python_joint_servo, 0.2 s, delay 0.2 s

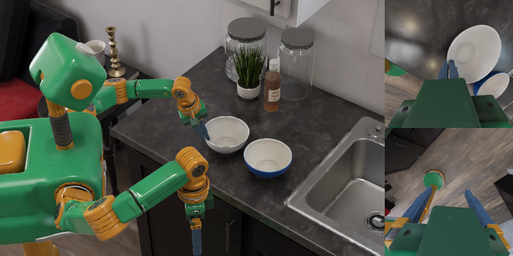R joints 152 44 -131 81 -52 104 -154, 347 -252 311, 0 0 -100, 0 -100 0, 80. L joints 41 60 -35 92 -120 84 -61, 429 331 63, 30 4 -95, 94 17 30, 3. Torso joints 892. Camera 292 -1168 1462, 5 74 -67, 99 -10 -3
right.servo_j([2.645, 0.768, -2.286, 1.413, -0.901, 1.819, -2.685])
right.gripper.move(0.080)
left.servo_j([0.711, 1.047, -0.613, 1.602, -2.099, 1.466, -1.069])
left.gripper.move(0.003)
torso.move(0.892)

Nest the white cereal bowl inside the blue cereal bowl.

right.servo_j([2.649, 0.772, -2.286, 1.418, -0.902, 1.820, -2.684])
left.servo_j([0.841, 1.040, -0.602, 1.627, -2.062, 1.616, -1.057])
left.gripper.move(0.000)
